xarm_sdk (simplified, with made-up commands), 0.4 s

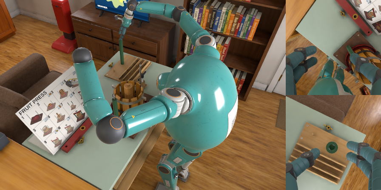R 639 -322 245, 31 15 -94, 48 -88 2, 48, tips 0 -33 145, 12 32 146, -12 32 146. L 356 360 368, 1 0 -100, 65 -76 1, 60, tips 0 39 145, 12 -38 147, -12 -38 147. Base. Camera -183 878 1129, 33 -62 -71, -88 -48 0
right.set_servo_cartesian([638.8, -321.9, 244.7, 178.9, -20.5, 29.3])
right.set_gripper_position(324)
right.move_thumb(0.0, -33.3, 145.1)
right.move_index(11.5, 32.0, 146.2)
right.move_middle(-11.5, 31.8, 146.5)
left.set_servo_cartesian([356.3, 359.6, 368.2, 179.5, -0.4, 40.4])
left.set_gripper_position(403)
left.move_thumb(0.0, 39.0, 145.4)
left.move_index(11.5, -38.1, 146.9)
left.move_middle(-11.5, -37.7, 146.7)
base.move(0.0, 0.0, 0.0)

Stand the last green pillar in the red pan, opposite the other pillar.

right.set_servo_cartesian([640.2, -314.8, 225.1, 178.8, -20.5, 29.3])
right.set_gripper_position(325)
right.move_thumb(0.0, -33.6, 145.1)
right.move_index(11.5, 32.1, 146.2)
right.move_middle(-11.5, 31.7, 146.4)
left.set_servo_cartesian([356.4, 359.6, 368.0, 179.5, -0.4, 40.4])
left.set_gripper_position(408)
left.move_thumb(0.0, 38.4, 145.5)
left.move_middle(-11.5, -38.1, 146.7)
base.move(-0.1, 0.0, 0.0)
